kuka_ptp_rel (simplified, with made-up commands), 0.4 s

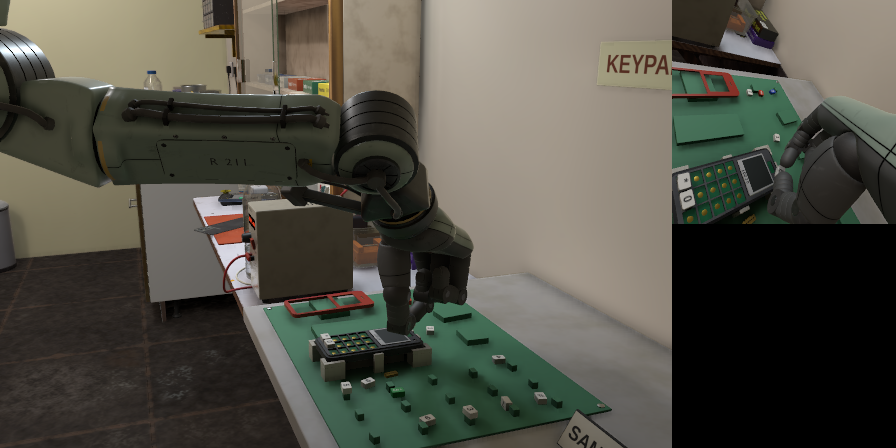R joints 6 3 86 35 -70 -66, 536 75 41, 2 3 -100, 60 80 4, 0, tips 22 41 129, 25 68 130, 8 54 78, -13 51 69. Torso joints 826. Base. Camera 397 -592 342, 7 96 -26, 100 -8 -1

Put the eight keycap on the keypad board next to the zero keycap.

PTP_REL {A1 1.62, A2 1.17, A3 -1.45, A4 2.97, A5 -10.79, A6 -14.81}
GRIP(0.0)
